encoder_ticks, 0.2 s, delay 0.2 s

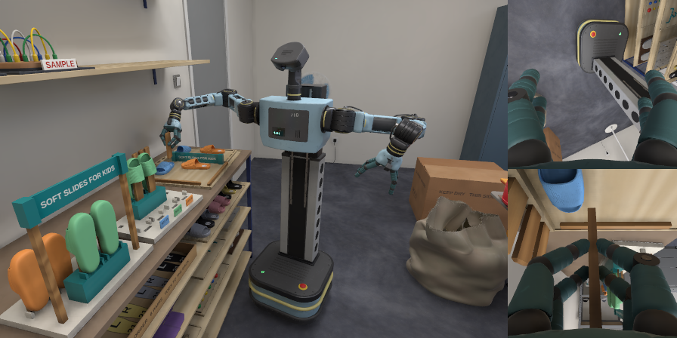R joints 80 134 -83 109 -56 60 40, 299 -569 160, 59 17 -79, -29 96 -1, 3, tips 19 -9 130, 19 10 131, -19 10 131, -19 -9 131. L joints 102 118 -93 123 -68 105 -78, 241 413 138, -13 -36 -92, 6 -93 36, 112, tips 19 66 131, 19 -66 131, -19 -66 131, -19 66 131. Torso joints 654. Base. Camera 1350 528 594, -81 -46 -37, -49 87 -2
2957,3568,1102,3285,1410,2729,2504,3,19,-9,130,19,10,131,-19,10,131,-19,-9,131,3212,3387,992,3445,1280,3243,1165,112,19,66,131,19,-66,131,-19,-66,131,-19,66,131,654,0,0,2048

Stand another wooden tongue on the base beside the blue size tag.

2880,3557,1217,3509,1331,2630,2779,0,19,16,114,19,-28,100,-19,-29,100,-19,29,101,3212,3388,991,3444,1280,3242,1164,112,19,66,131,19,-66,131,-19,-66,131,-19,66,131,654,0,0,2048
